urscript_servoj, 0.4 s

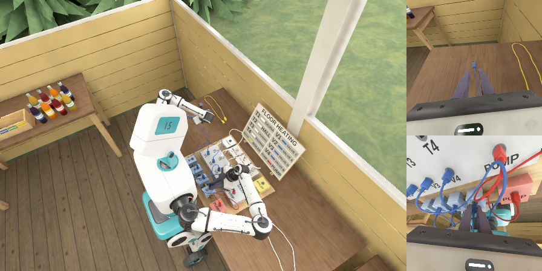R joints 82 39 -95 114 -60 74 97, 249 -53 93, -56 33 -76, -50 -87 -1, 15. L joints 93 57 -116 105 58 -110 -34, 407 494 89, -10 76 -65, 99 13 0, 27. Torso joints 345. Base. Camera 28 -599 1383, 22 56 -80, 88 -46 -8
servoj([1.4247, 0.6792, -1.6631, 1.9849, -1.0492, 1.2979, 1.6963]) # right
rq_move(225) # right
servoj([1.6289, 0.9980, -2.0160, 1.8319, 1.0204, -1.9143, -0.5864]) # left
rq_move(202) # left
set_torso([0.345])
set_base([0.000, 0.000, 0.0000])

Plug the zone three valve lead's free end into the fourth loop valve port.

servoj([1.4161, 0.6778, -1.6734, 1.9854, -1.0698, 1.2866, 1.6957]) # right
rq_move(255) # right
servoj([1.6297, 0.9976, -2.0157, 1.8307, 1.0209, -1.9146, -0.5879]) # left
